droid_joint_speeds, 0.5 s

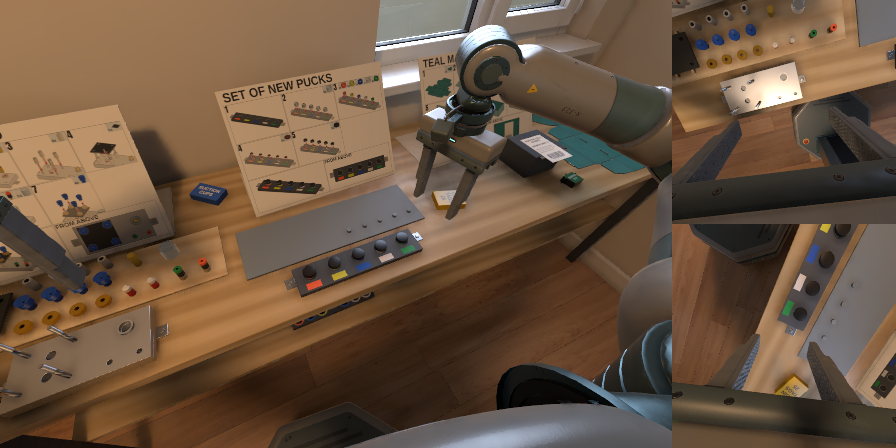R joints 78 64 -64 128 -85 105 131, 462 -336 908, 0 0 -100, 93 38 0, 70. L joints 109 63 -80 136 116 -102 77, 388 295 1015, 0 0 -100, 0 -100 0, 128. Torso joints 594. Camera 128 -23 1316, 62 -19 -76, -29 -96 0

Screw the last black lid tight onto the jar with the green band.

done
